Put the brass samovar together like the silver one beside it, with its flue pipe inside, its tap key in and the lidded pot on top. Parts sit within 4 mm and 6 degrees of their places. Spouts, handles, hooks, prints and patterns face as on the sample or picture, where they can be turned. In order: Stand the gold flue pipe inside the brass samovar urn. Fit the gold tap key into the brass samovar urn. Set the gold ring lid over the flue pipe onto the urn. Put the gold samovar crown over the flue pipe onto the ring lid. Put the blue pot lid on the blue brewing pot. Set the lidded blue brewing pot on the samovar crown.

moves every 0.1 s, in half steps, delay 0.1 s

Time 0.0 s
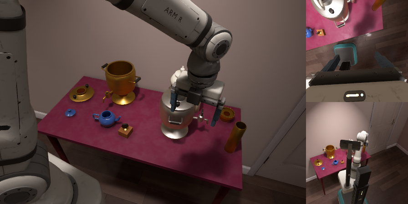C543 R532603352500600501589500455110e460499317

hold
B503500495
B511500482
B522499462
R504502501 B531499442
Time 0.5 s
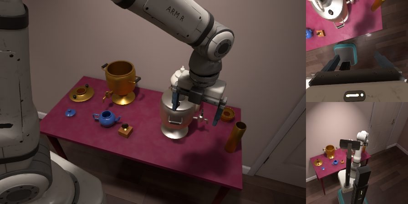C543 R536603353500600501588500453110e463499319

B538498424
R501500498 B541497413
R503502499 B542496409
B538496411
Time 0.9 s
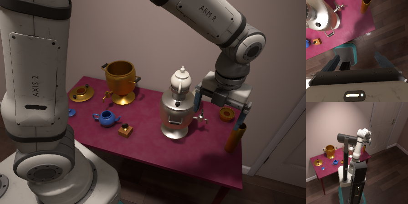C543 R553603349500600500579500439110e475499327

B531494422
B522492446
R500500500 B510491475
R496496501
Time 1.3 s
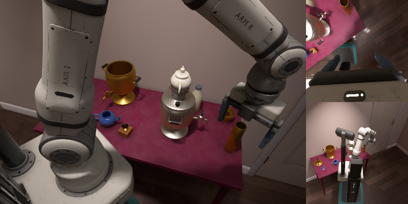C543 R564603339500600501568500427110e483499330

R496498501
R499500502
hold
hold
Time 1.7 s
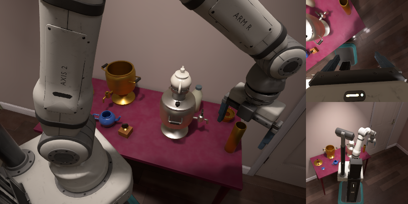C543 R562603339500600500569500427110e482499330

hold
R505506508500504500460 B500500500
R514516520500508500460
R525530537500514500460
R535540555500520500468
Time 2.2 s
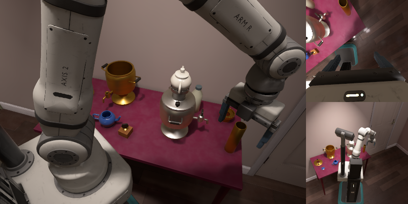C543 R564605341500600501566500425097e486500331

R543550569500526500500
R546554572500528500500
R549558575500528500500
R551558576500528500500
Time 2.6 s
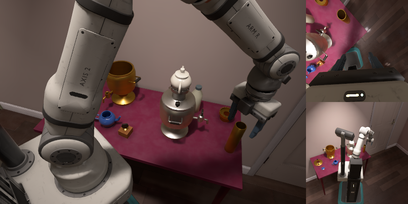C543 R573616355500600500551500414069e500507338

R549556575501530498500
R548556573501530498500
R548558575501528498500
R548556573502528501500
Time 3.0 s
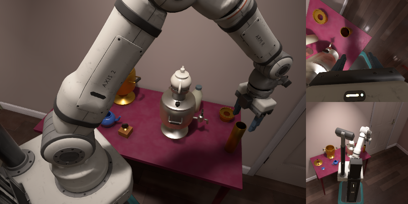C543 R582626369500600500534500406069e511514345

R542552562502524501500
R532544548501518498500
R519532530501512498500
R509522516
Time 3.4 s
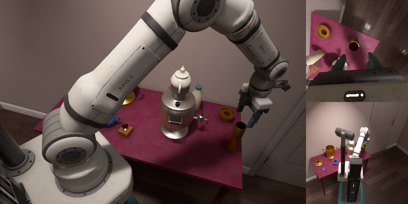C543 R591637383499600500517500401069e521526354

R505512504
hold
hold
hold
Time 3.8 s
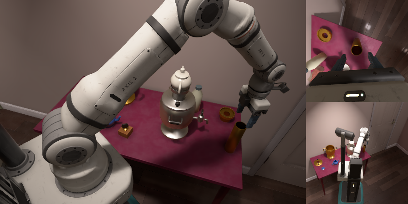C543 R592640385500600500515500401069e523528355

hold
R500508500
R500518500
R500534500
R500546500
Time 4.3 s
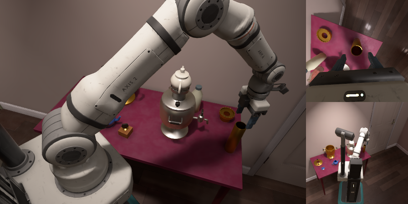C543 R592643385500600500515500401069e524530356

R500554500
R500554500501500498500
R500546500
R500534500500500500466
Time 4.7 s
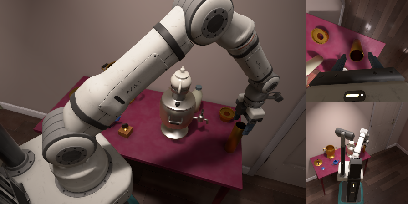C543 R593654385500600501515500401069e528535357

R500520500500500500500
R500508500
R500502500
hold
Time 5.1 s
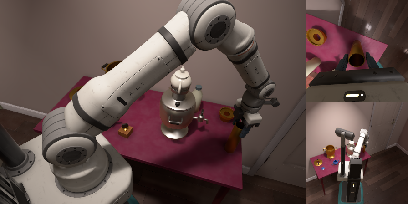C543 R593658385500600501515500401046e529537358

hold
hold
hold
R498488499
R495470502
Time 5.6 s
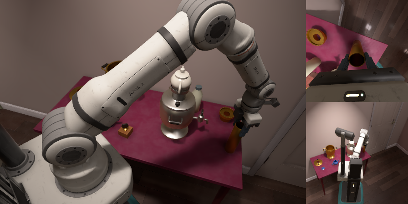C543 R592657385500600500515500401046e529536358

R488440509
R477418515
R464402523
R454396528
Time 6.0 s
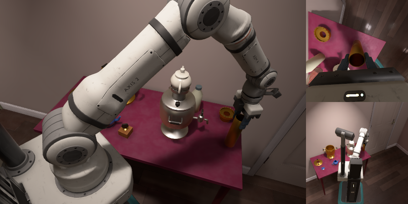C543 R588643388500600500515500401046e521527357

R450394533
R447398534
R449398535
R447398534
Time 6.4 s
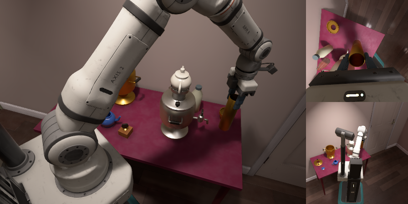C543 R577622394500600500515500401046e507515356

R448396532
R448398532
R449398535
R449398535
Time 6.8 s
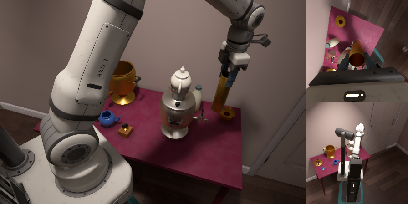C543 R566601401500600500515500401046e495507354

R449398535
R449398535
R449398535
R447400534
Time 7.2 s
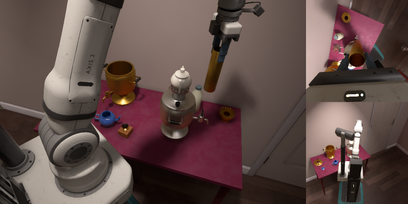C543 R555580408500600500515500401046e485503351

R444408537
R438418542
R427442548501502498500
R417466553
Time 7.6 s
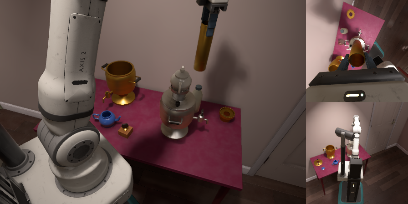C543 R542564417500600500514500401046e477500351

R409492557
R408510560
R408526560
R409536559
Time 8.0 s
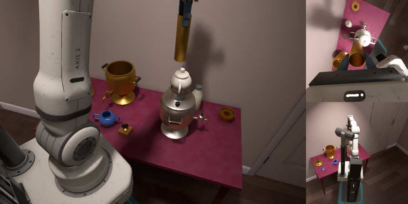C543 R525565427501600500514500401046e472499352

R410542555
R412546555
R411548557
R411550557
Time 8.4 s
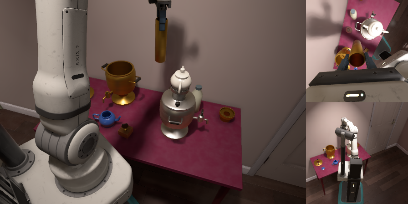C543 R504576441501600501514500401046e467500357

R412548555
R412548555
R412548555
R412548555
